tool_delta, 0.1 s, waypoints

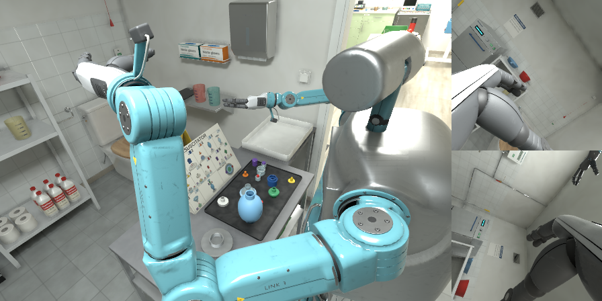R 2 430 959, -87 11 47, -48 -37 -80, 96, tips 15 -12 123, 21 106 124, 4 106 125. L -207 107 477, 0 -10 100, 100 -4 0, 96, tips 15 12 123, 21 -106 124, 4 -106 125. Base. Camera 936, -4 57 82, 100 7 0

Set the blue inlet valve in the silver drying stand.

R531421493525514596500 L499501500500500500500 B500500501
